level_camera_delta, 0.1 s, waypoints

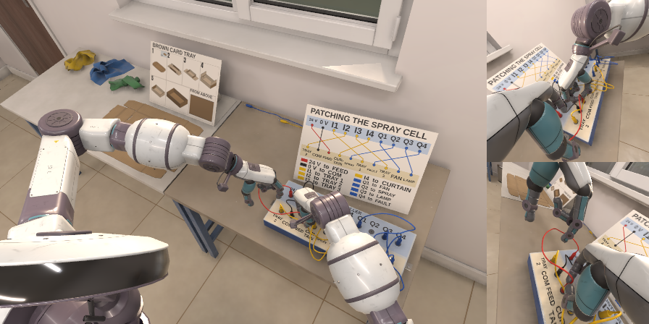R 63 1013 541, -6 100 -3, -20 2 98, 0, tips 23 45 133, 28 67 135, 9 55 79. L -59 938 579, 3 99 -13, -98 0 -21, 49, tips 21 -10 153, 21 -105 155, 8 -54 93. Base. Camera 1084, -11 78 62, 99 14 0

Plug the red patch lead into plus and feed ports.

R500502500499500500500t501507499i501493498m500500500 L501501502499500501499t501500500i500500500m500500499 B499500500
